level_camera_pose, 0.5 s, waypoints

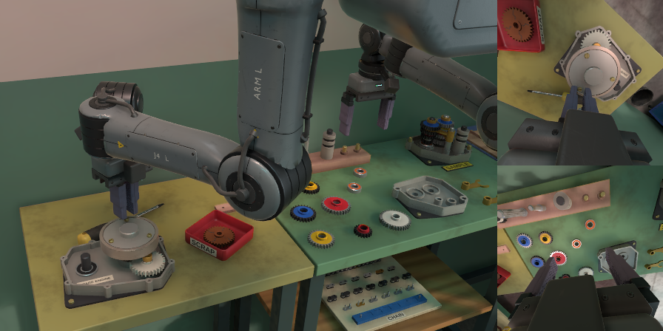R 293 526 1129, 0 100 0, 91 0 41, 94. L -194 578 831, 0 100 0, -67 0 -74, 14. Base. Camera 682, 3 50 87, 100 -5 0
R573632532500600500591500541094 L451644458500600500433500426014 B500500500

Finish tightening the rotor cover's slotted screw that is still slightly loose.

R573631532 L450644451500600500525500403014
